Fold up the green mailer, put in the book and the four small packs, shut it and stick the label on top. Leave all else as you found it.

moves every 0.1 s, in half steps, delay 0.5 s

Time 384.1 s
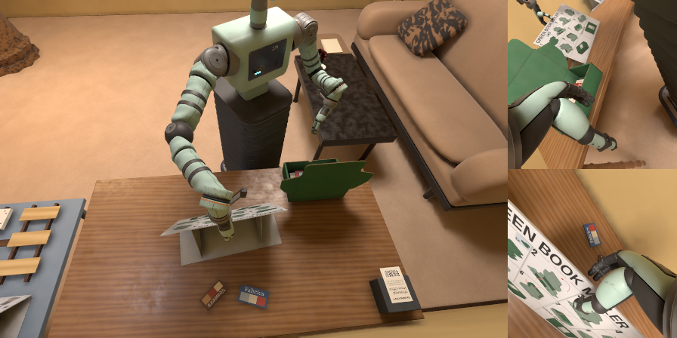C557 R486687318489587548519549415043t513511604i518567605m503568605e446646379 L588715454500600500552500585067t513501605i518421606m504421605e593698540

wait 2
Rt500505500i500495500m500495500
hold
Rt500505500i500495500
Rt500504500i500495500m500495500
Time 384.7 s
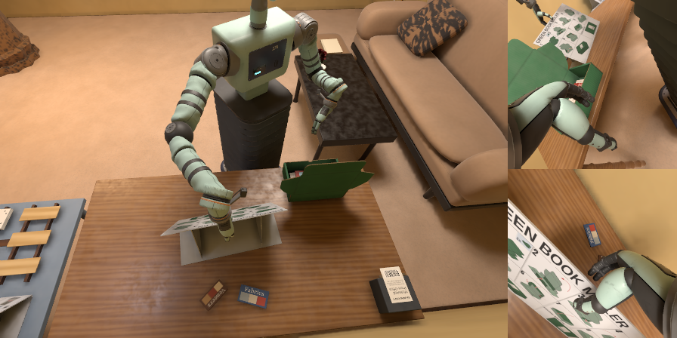C557 R486686319489587548519549415043t513511604i518567605m503568605e446646379 L588715454500600500552500585067t513501605i518421606m504421605e593698540

Rt500504500i500496500
Rt500504500i500496500m500495500
Rt500504500i500496500m500495500
Rt500504500i500496500
Rt500505500i500496500m500495500
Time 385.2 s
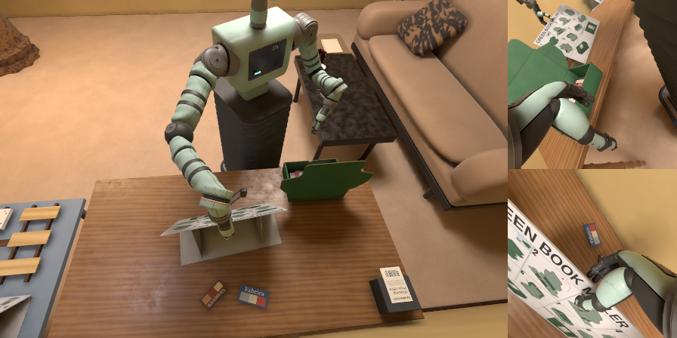C557 R486686319489587548519550415032t513517605i518561605m503562605e446646379 L588715454500600500552500585067t513501605i518421606m504421605e593698540

Rt500505500i500496500m500495500
Rt500505500i500496500m500495500
Rt500505500i500496500m500495500
Rt499505500i500495500m500495500
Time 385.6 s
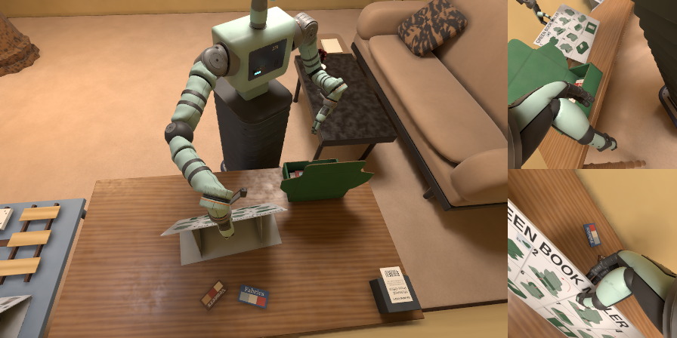C557 R486686319489587548519550415021t513522605i518556605m503556605e446646379 L588715454500600500552500585067t513501605i518421606m504421605e593698540

Rt499505500i500495500m500495500
Rt499500500i500495500m500495500
Ri500495500m500495500
Rt500499499i500495500m500496500
